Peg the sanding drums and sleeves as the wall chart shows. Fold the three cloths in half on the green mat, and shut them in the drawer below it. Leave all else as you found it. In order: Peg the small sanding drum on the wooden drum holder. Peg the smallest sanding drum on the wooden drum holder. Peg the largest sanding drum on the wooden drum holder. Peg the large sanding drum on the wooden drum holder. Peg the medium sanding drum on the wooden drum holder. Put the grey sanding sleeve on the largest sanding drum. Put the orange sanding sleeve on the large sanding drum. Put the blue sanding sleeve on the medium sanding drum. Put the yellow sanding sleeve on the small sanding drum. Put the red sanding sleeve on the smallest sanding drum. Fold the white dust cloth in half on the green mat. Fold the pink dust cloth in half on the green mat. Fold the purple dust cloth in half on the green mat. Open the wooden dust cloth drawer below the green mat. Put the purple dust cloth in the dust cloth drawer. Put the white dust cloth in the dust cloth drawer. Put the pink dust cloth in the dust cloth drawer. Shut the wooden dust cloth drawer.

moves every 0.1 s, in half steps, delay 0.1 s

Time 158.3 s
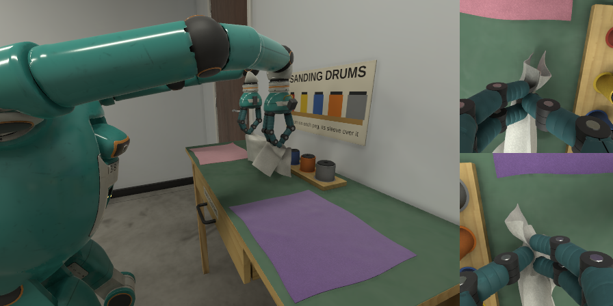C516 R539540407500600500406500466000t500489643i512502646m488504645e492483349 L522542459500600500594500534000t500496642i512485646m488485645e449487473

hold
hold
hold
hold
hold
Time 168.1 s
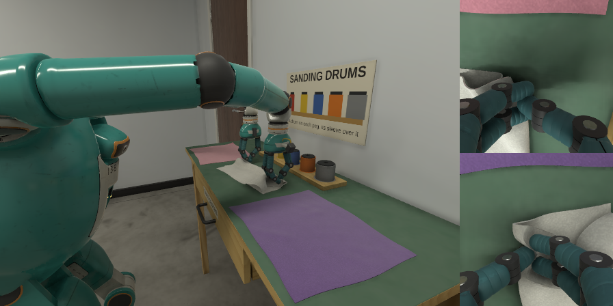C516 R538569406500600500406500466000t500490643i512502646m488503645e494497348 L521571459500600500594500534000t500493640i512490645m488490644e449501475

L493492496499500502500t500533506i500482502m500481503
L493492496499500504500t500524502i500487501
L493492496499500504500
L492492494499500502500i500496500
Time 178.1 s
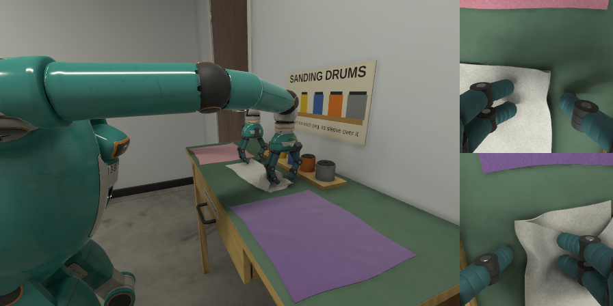C516 R544569408500600500406500466043t500468645i512529647m488528646e492500355 L522571458496600499594505534043t500531645i512471647m488472646e451503469

hold
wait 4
R500496500 L500496500
R500492500 L502492499
R500486500 L502486499
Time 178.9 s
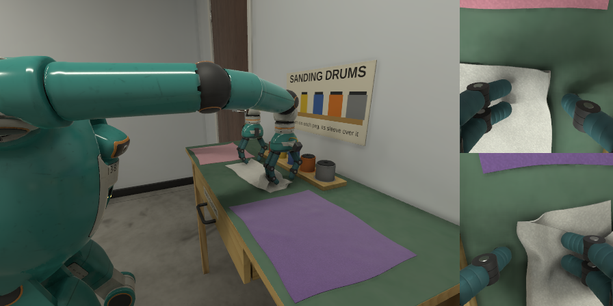C516 R544569408500600500406500466045t500468645i512531647m488531646e492500355 L522571458496600499594505534046t500532645i512469646m488469646e451503469

R500482500 L500482500
R500478500 L498476501
R498474501 L498472501
R492470500 L490470503
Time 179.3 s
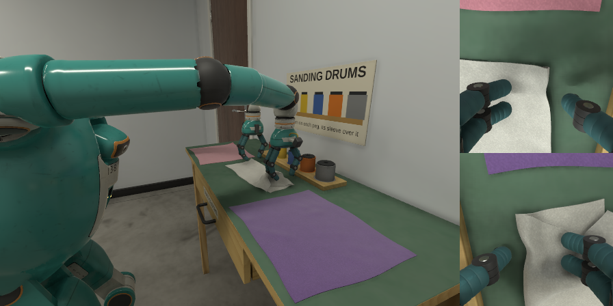C516 R544565408500600500406500466045t500468645i512531647m488531646e492497355 L522567458496600499594505534046t500532645i512469646m488469646e451501470

R481470499 L477472508
R471480500 L468482511
R463492502 L462492512499500498500
R461500500 L458500513
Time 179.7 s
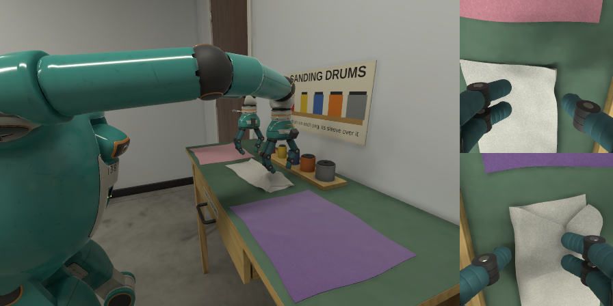C516 R540559408500600500406500466045t500468645i512531647m488531646e493493350 L518561460496600499594504534046t500532645i512469646m488469646e448496477

R460500498 L458502513499500498500
R460500498499500502500 L460500513
R461502500 L460500513502500499500
R465502501 L464500512
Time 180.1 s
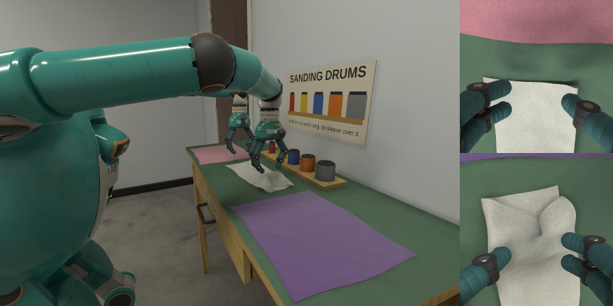C516 R531559408500600500406500466045t500468645i512531647m488531646e494490345 L509561462498600499594503534046t500532645i512469646m488469646e441494489

R471500500 L470502510500500500500
R475500500 L477500506
R482500501 L481500505
R487500499 L485500504500500500500
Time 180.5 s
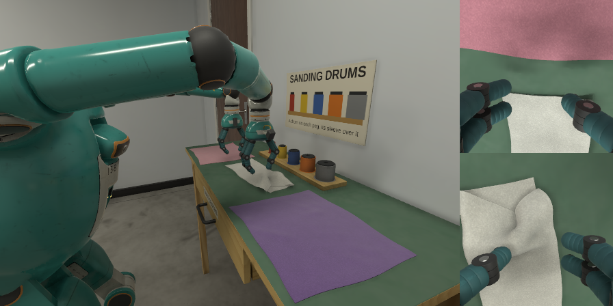C516 R524560408500600500406499466045t500468645i512531647m488531646e495489342 L502561464498600500594502534046t500532645i512469646m488469646e435493495

R489500499 L489500505
hold
R498500501 L498500501
hold
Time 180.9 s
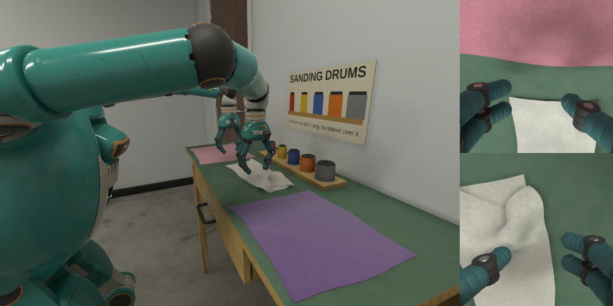C516 R522560408499600500406499466045t500468645i512531647m488531646e495488341 L500561465498600500594502534046t500532645i512469646m488469646e433493497

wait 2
B500502500
B500506500
B500511500
B500515500
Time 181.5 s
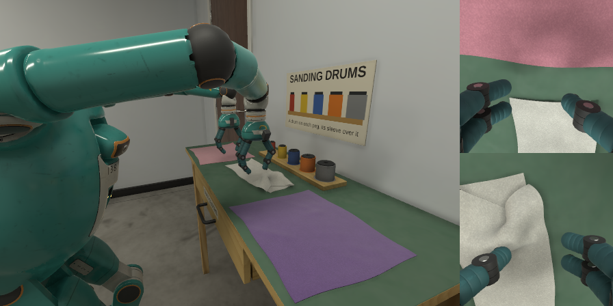C516 R522560409499600500406499466045t500468645i512531647m488531646e494488342 L500561466498600500594502534046t500532645i512469646m488469646e433493498

B500519500
B500522500
B500526500
B500529500
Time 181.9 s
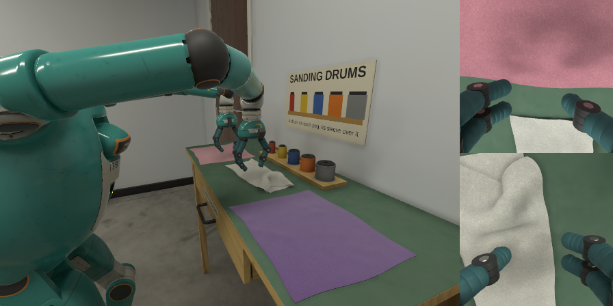C516 R519560417499600500406499466045t500468645i512531647m488531646e492488349 L497561474498600500594502534046t500532645i512469646m488469646e430493506

B500532500
B500534500
B500535500
B500536500
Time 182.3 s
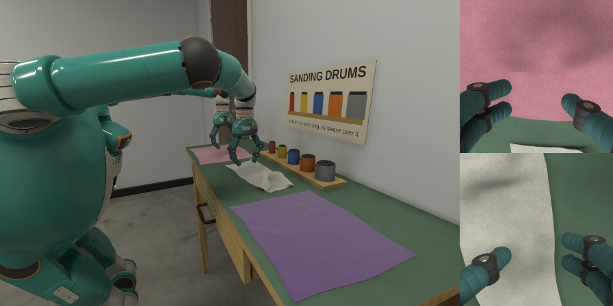C516 R514560430499600500406499466045t500468645i512531647m488531646e487488362 L492561487498600500594502534046t500532645i512469646m488469646e426493519

B500537500
B500538500
B500538500
B500537500
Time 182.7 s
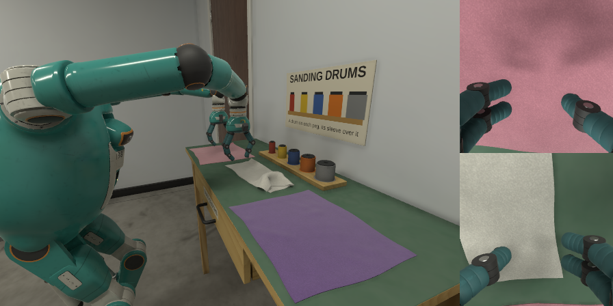C516 R509560445499600500406499466045t500468645i512531647m488531646e482488377 L487561502498600500594502534046t500532645i512469646m488469646e420493534

B500536500
B500534500
B500531500
B500529500
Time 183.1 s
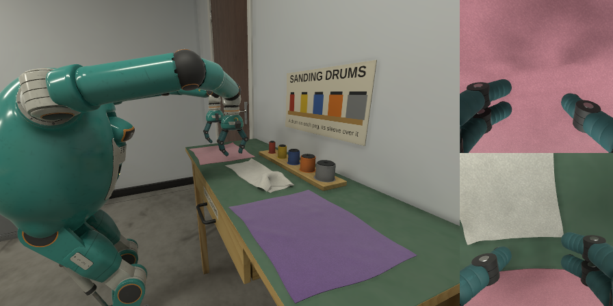C516 R503560460499600500406499466045t500468645i512531647m488531646e476488392 L481561517498600499594502534046t500532645i512469646m488469646e415493549

B500526500
B500522500
B500519500
B500515500
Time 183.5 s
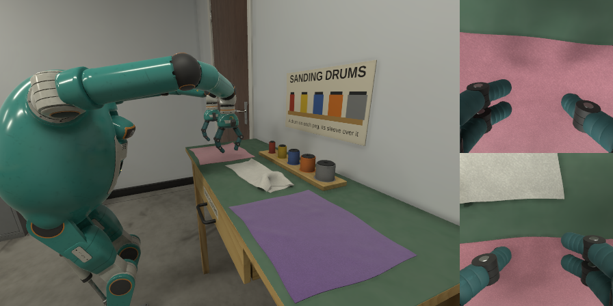C516 R499560471499600499406499466045t500468645i512531647m488531646e472488403 L477562528498600499594502534046t500532645i512469646m488469646e411493559

B500511500
B500507500
hold
hold
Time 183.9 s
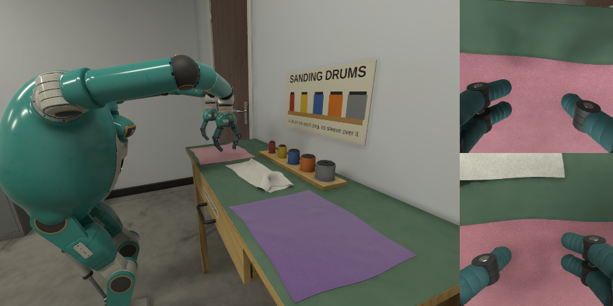C516 R498560476499600499406499466045t500468645i512531647m488531646e470488408 L476562533498600499594502534046t500532645i512469646m488469646e409493564

Rt500499500i500501500m500501500 Lt500501500i500499500m500499500
R500506500t500497500i500503500m500503500 L500506500t500503500i500497500m500497500
R501512502 L501514502
R501520502 L501520502t500502500i500498500
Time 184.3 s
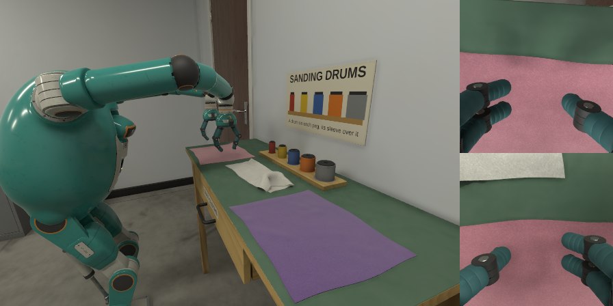C516 R498560475499600500406499466047t500467645i512532647m488532646e471488408 L476562532498600500594502534047t500533645i512468646m488469646e409493564

R501524502 L501522502
R500526500 L501526502
R500528500 L501528502
R501526502 L502526501
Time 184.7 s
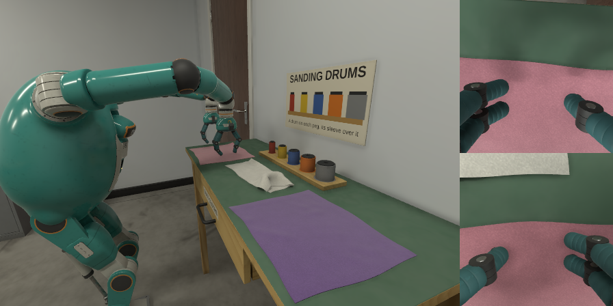C516 R498565476499600500406499466051t500465645i512533647m488533646e471491409 L476567533498600499594502534051t500535645i512467646m488467646e410495564

R501520502 L502520501
R501514502 L501514502
R500510500 L501510502
R500508500 L500508500
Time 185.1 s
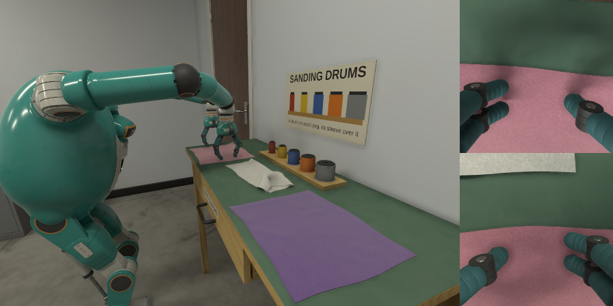C516 R498570476499600500406499466051t500465645i512533647m488533646e471494410 L476571533498600499594502534051t500535645i512467646m488467646e410498564

R500506500 L500506500
R500506500 L500506500
R500506500 L500506500
Rt500500501
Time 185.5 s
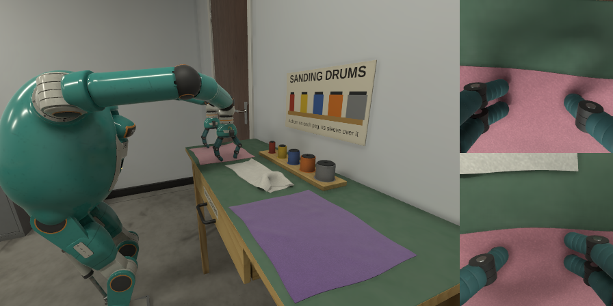C516 R498571476499600500406499466051t500465645i512533647m488533646e471494410 L476573533498600499594502534051t500535645i512467646m488467646e410499564

L500504500
hold
R500506500
Rt500504500i500496500m500496500 Lt500496500i500504500m500504500
Rt500505500i500495500m500495500 Lt500495500
Lm500505500
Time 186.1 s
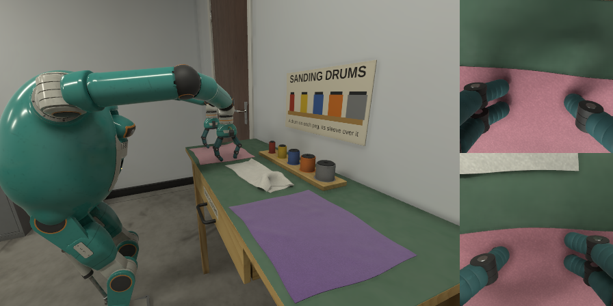C516 R498571476500600500406500466049t500466646i512533647m488533646e471494410 L476573533498600500594502534050t500534645i512467646m488468646e410499564

Rt500502500i500495500m500495500 Lt500495500i500505500m500505500
R499506498501498502500t500500499i500495500m500495500 L500504500500500500500t500495500m500505500
Ri500495500m500495500 Lm500505500
R500506500i500495500m500495500 Lt500495500i500505500m500504500
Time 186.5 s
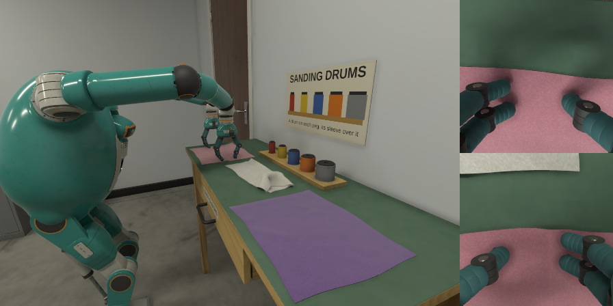C516 R498571476500600500406500466046t500466645i512530647m488528647e471494410 L476573533499600500594501534044t500532646i512468647m488474646e410499564

Rt500500501i500495500m500495500 Lt500495500m500504500
Rt500499501i500495500m500495500 Lt500494500i500505500m500504500
Ri500495500m500494500 Li500505500m500504500
Ri500495500m500494500 Lt500497499i500505500m500504500
